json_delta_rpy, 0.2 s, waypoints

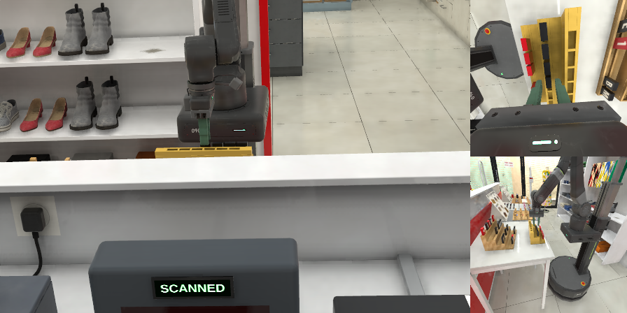R 439 -2 114, 0 0 -100, 100 2 0, 26. Base. Camera 2020 252 751, -91 -10 -40, -9 99 -5

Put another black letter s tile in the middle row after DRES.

{"arm": {"position": {"x": 4.9, "y": 0.7, "z": 48.9}, "rotation": {"roll": 0.0, "pitch": 0.0, "yaw": -0.2}}}
